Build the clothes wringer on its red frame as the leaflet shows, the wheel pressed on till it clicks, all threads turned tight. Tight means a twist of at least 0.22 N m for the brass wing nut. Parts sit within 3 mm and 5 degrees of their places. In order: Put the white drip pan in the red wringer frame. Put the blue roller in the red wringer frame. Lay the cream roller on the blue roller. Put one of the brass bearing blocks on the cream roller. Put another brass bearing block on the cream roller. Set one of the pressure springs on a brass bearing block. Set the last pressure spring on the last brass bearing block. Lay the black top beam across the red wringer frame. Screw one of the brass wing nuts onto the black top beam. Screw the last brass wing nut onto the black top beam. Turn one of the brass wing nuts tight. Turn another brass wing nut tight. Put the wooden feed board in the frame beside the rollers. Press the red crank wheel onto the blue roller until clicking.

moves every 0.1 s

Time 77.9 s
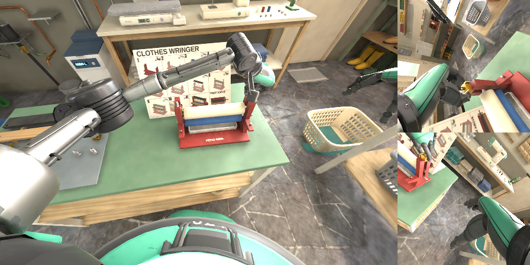C555 R619571327499600500474500597096t515488623i521606624m504606625r487607622l472604602e626526221 L547586357497591541401501488013t515473624i516434625m506455563r490458556l478458551e447552307 E506550

hold
hold
hold
hold
L500500500
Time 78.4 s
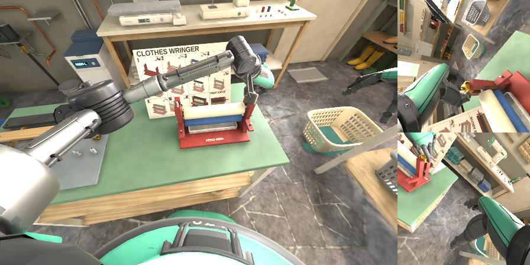C555 R619571327499600500474500597096t515488623i521606624m504606625r487607622l472604602e626526221 L547587357497591541401501488013t515473624i516434625m506455563r490458556l478458551e447552307 E506550

L500504500
L500512500
L500518500
L500520500
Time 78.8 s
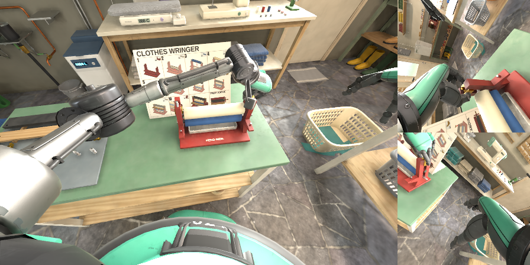C555 R619571327499600500474500597096t515488623i521606624m504606625r487607622l472604602e626526221 L547592357497591541401501488013t515473624i516434625m506455563r490458556l478458551e447554307 E506550

L500515500t501490498i501510498
L500509500t499500500i500501500
Lt500501500i500499500
Lt500502500i500499500
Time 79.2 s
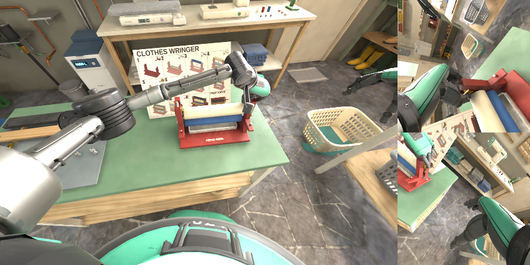C555 R619571327499600500474500597096t515488623i521606624m504606625r487607622l472604602e626526221 L547595357497591541401501488016t514474624i515432625m506455563r490458556l478458551e447556306 E506550

Lt501502500i500498500
Lt501503500i500498500
Lt501504500i500497500
Lt501505500i500498500
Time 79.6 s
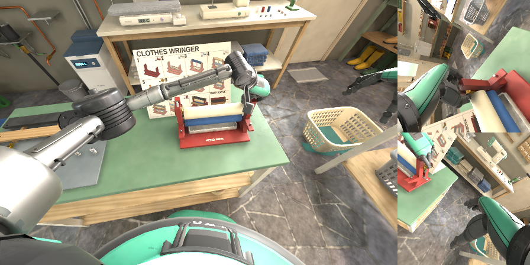C555 R619571327499600500474500597096t515488623i521606624m504606625r487607622l472604602e626526221 L547595357496591541401501488019t514476624i515429625m506455563r490458556l478458551e447556306 E506550

Lt501505500
L499498500
L499488500
L499473500m500500501r500500501
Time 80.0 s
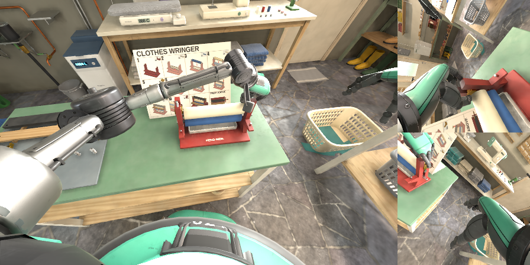C555 R619571327499600500474500597096t515488623i521606624m504606625r487607622l472604602e626526221 L547592357496591541401501488023t515480624i515429625m506455563r490458556l478458551e447555306 E506550

L498457500t500500501i500499500m500501505r500502503l500500503
L493450499t500498501i500502500m500501512r500502510l501503508
L481454498499499500500t500495500i500503500e485480506
L468464497498499500500t500495500e473485504
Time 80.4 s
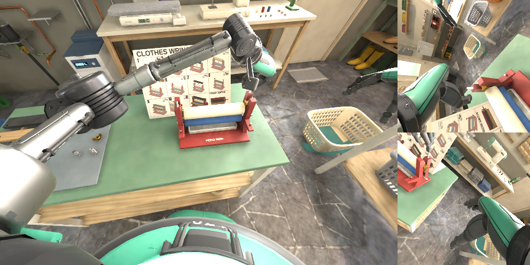C555 R619571327499600500475500597096t515488623i521606624m504606625r487607622l472604602e626526221 L542575357496591541401502488019t515478624i515430625m507457574r490460565l479461559e444549309 E506550

L452476498496499500500t500494499i500505499m500500501r500500501e460493500
L442486498496498500500t500499500i500501500r500500501e452500495
L436495501495498500500t500496499i500505499r500499500e447503489
L435501501495498500500t501489497i501511497m500500497r500499498l500499498
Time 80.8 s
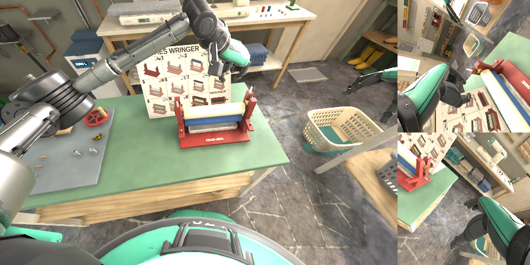C555 R619571327499600500474500597096t515488623i521606624m504606625r487607622l472604602e627526221 L519569356496593536401502486012t515473624i515434625m507457574r490460566l479461559e426547307 E506550

L435506502494498500500t500498500i500502500m499500500r500500499l500499500
L435509502494497500500t499504501i499495501r500500501l500500501
L435511503494497500500t499507502m500500502
L436513501494497500500r500500501
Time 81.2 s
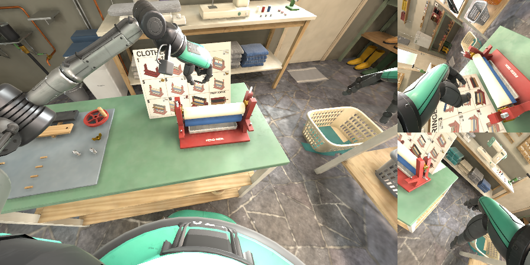C555 R619571327499600500474500597096t515488623i521606624m504606625r487607622l472604602e626526221 L494573357496596529402501482014t515474624i515433625m506457574r490459566l479461560e407549298 E506550

L436515499494498500500
L436516496494498500500e460494468
L437516492494497500500
L438516489494497499500
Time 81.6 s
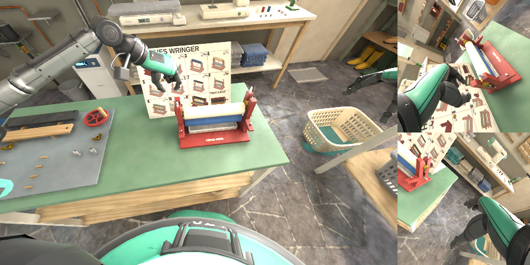C555 R619571327499600500474500597096t515488623i521606624m504606625r487607622l472604602e626526221 L468579354495597522402500478015t515475624i515432625m506457574r490460566l479461560e391547285 E506550

L439517486494497499500
L440517483494497499500
L441517480494498500500
L443517478494498500500
